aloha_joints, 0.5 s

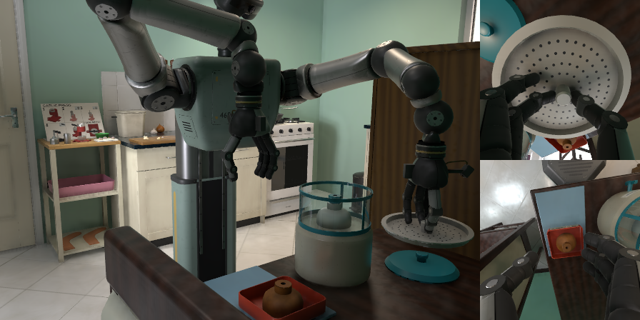R joints 131 36 -114 130 -70 26 92, 406 -147 1053, 0 0 -100, 0 100 0, 60, tips 0 -40 145, 23 40 146, 0 38 147, -23 40 146. L joints 106 17 -119 68 -72 23 -73, 650 165 952, 1 0 -100, 83 -56 1, 16, tips 0 22 146, 23 -36 147, 0 -12 143, -23 -35 147. Torso joints 727. Base. Camera 1180 -646 1252, -84 51 -18, 52 85 0
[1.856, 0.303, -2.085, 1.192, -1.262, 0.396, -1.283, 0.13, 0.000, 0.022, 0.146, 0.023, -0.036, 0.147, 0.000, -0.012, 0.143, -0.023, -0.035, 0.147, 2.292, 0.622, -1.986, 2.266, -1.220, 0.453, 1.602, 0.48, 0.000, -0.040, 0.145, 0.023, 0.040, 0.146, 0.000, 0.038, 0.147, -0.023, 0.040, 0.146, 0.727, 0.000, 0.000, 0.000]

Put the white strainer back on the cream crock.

[2.094, 0.373, -2.111, 1.502, -1.269, 0.497, -1.093, 0.01, 0.000, 0.012, 0.143, 0.023, -0.036, 0.147, 0.000, 0.001, 0.137, -0.023, -0.035, 0.147, 2.291, 0.621, -1.986, 2.266, -1.219, 0.450, 1.603, 0.47, 0.000, -0.040, 0.145, 0.023, 0.041, 0.146, 0.000, 0.038, 0.147, -0.023, 0.041, 0.146, 0.727, 0.000, 0.000, 0.000]
